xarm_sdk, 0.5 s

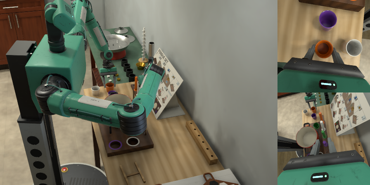R 471 65 343, -21 61 -77, 95 31 -1, 28. L 226 489 43, 12 -44 -89, -97 -26 0, 57. Base. Camera 478 -1348 1309, -2 81 -58, 100 4 2
right.set_servo_cartesian([470.8, 64.6, 343.4, -179.6, -40.0, 108.0])
right.set_gripper_position(218)
left.set_servo_cartesian([225.7, 489.4, 42.8, -179.9, -27.2, -74.9])
left.set_gripper_position(441)
base.move(0.0, 0.0, 0.0)

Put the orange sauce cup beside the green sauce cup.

right.set_servo_cartesian([469.9, 64.9, 354.4, -179.6, -40.1, 108.1])
left.set_servo_cartesian([226.5, 489.0, 53.6, -179.8, -27.2, -74.9])
left.set_gripper_position(403)
base.move(0.2, 0.0, 0.0)
